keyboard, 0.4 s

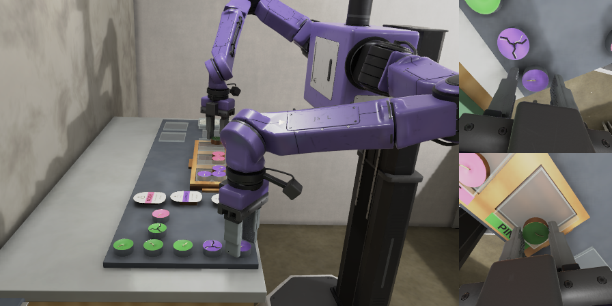R -23 395 1179, 0 100 0, -89 0 46, 35. L 41 418 632, 0 100 0, 57 0 82, 46. Base. Camera 454, 2 36 93, 100 -4 0

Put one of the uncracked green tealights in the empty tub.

R> d2 f1 w3 x3
